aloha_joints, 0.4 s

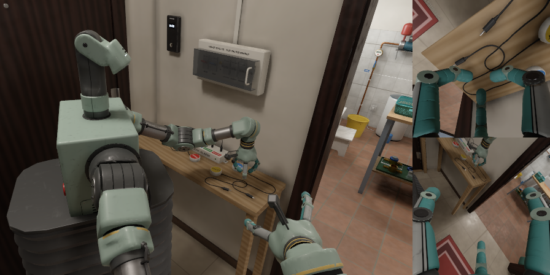R joints -9 64 46 116 -91 99 -159, 373 -384 1134, 50 73 -46, 85 -52 8, 142, tips 0 -82 147, 71 41 147, -71 41 147. L joints 59 9 -40 70 91 -141 25, 617 124 891, 10 3 -99, -44 90 -2, 32, tips 0 24 133, 21 -12 133, -21 -12 133. Torso joints 382. Base. Camera -2 -707 1569, 40 80 -45, 91 -41 7
[1.030, 0.164, -0.691, 1.223, 1.596, -2.459, 0.432, 0.23, 0.000, 0.024, 0.133, 0.021, -0.012, 0.133, -0.021, -0.012, 0.133, -0.151, 1.119, 0.808, 2.016, -1.594, 1.733, -2.783, 1.00, 0.000, -0.082, 0.147, 0.071, 0.041, 0.147, -0.071, 0.041, 0.147, 0.382, 0.000, 0.000, 0.000]

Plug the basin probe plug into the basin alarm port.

[1.085, 0.036, -0.699, 0.954, 1.507, -2.328, -0.185, 0.22, 0.000, 0.023, 0.133, 0.021, -0.012, 0.133, -0.021, -0.012, 0.133, -0.151, 1.119, 0.808, 2.018, -1.594, 1.733, -2.781, 1.00, 0.000, -0.082, 0.147, 0.071, 0.041, 0.147, -0.071, 0.041, 0.147, 0.382, 0.000, 0.000, 0.000]
